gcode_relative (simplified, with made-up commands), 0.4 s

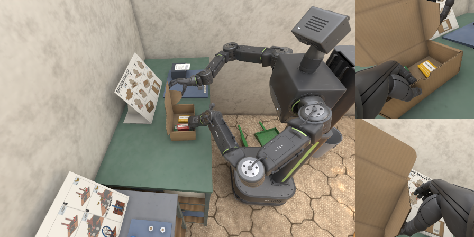R 645 -118 168, 62 24 -75, 79 -17 59, 70, tips 14 -2 104, 18 81 105, 3 81 105, -10 81 102, -24 82 89. L 526 31 59, -3 -40 -91, -100 9 -1, 0, tips 14 -35 104, 16 -45 105, 3 -44 105, -11 -42 102, -23 -40 92. Base. Camera 486 679 844, 14 -65 -75, -99 -9 -10

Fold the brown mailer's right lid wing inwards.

T1 G91 G1 X5.8 Y10.6 Z-3.9 A11.4 B9.3 C8.9 S68.7
T1 M100 (thumb) -1.5 1.4 0.0
T1 M100 (index) 0.6 -2.2 -0.3
T1 M100 (middle) 0.0 -2.5 0.0
T1 M100 (ring) 0.0 -1.9 0.0
T1 M100 (little) 0.0 -1.2 0.9
T2 G91 G1 X0.0 Y0.0 Z0.0 A0.0 B0.0 C0.0 S0.1
